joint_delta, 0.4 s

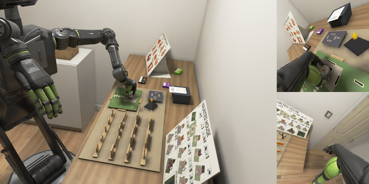R joints 102 46 -65 95 -107 97 -136, 534 -227 428, 0 0 -100, 100 0 0, 96, tips 15 -12 123, 21 106 124, 4 106 125, -13 107 122, -28 104 102. L joints 68 78 -100 111 43 -85 131, 359 486 40, 0 0 -100, -9 -100 1, 19, tips 15 -24 124, 15 -71 126, 6 -44 67, -10 -42 59, -22 -41 54. Torso joints 454. Base. Camera 1039 -524 806, -45 73 -52, 83 56 7

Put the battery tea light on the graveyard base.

L495497498496497504504485t500494499i501506499m500500500r500500500l500500500 B500500500
